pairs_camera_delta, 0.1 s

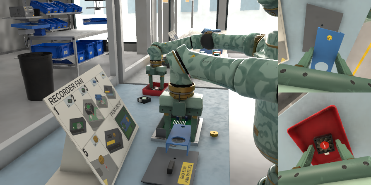R 100 -35 1550, 4 96 29, 82 14 -56, 62. L 116 121 755, 2 95 31, 96 7 -29, 57. Camera 1350, -3 -95 -30

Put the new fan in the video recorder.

R: position x=-3 y=-33 z=-15 rotation rx=+0.0 ry=+0.2 rz=+0.1 | L: position x=+0 y=+0 z=+0 grip=-6
